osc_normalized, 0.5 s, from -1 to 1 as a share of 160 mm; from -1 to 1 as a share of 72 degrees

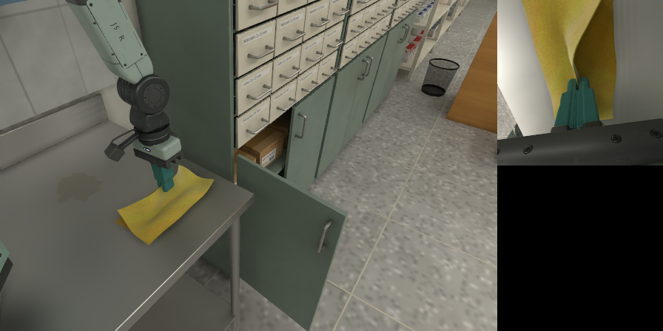R 261 -375 914, -5 -4 -100, 66 74 -7, 2. Camera -292 -459 1407, 76 -14 -63, -17 -99 2

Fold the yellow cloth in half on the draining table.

[0.049, 0.044, -0.087, -0.069, 0.058, -0.047, 0.99]
